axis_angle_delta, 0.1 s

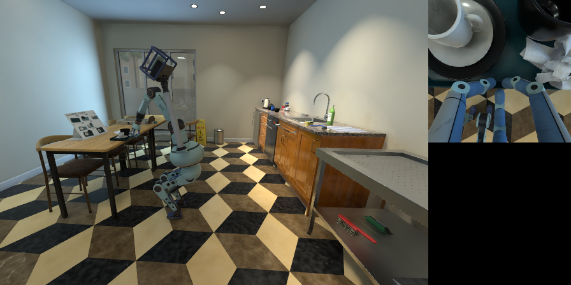R 499 -224 21, 38 0 -93, -46 -87 -18, 13, tips 0 -17 144, 12 6 144, -11 7 143. Base. Camera -426 1643 493, 2 -96 -27, -100 -3 2

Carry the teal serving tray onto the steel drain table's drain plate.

position: -1.8 0.0 -0.1; rotation: 0.10 0.96 0.26 0.3; gripper: 0.9; thumb: 0.0 0.2 -0.1; index: -0.2 0.0 0.0; middle: 0.0 0.0 0.1
base: 0.0 0.0 0.0
